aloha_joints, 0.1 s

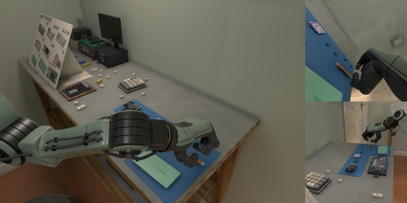R joints 72 19 97 38 -72 -64, 406 -554 34, 22 -38 -90, 95 -14 29, 3, tips 22 40 129, 24 73 131, 8 52 90, -13 48 79. Torso joints 554. Camera 40 -660 461, 67 48 -56, 58 -82 -2
[1.253, 0.334, 1.691, 0.668, -1.263, -1.125, 0.02, 0.022, 0.040, 0.129, 0.024, 0.073, 0.131, 0.008, 0.052, 0.090, -0.013, 0.048, 0.079, 0.554]

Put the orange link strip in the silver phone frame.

[1.253, 0.336, 1.678, 0.674, -1.248, -1.142, 0.02, 0.022, 0.041, 0.128, 0.024, 0.072, 0.130, 0.007, 0.052, 0.089, -0.013, 0.048, 0.079, 0.554]
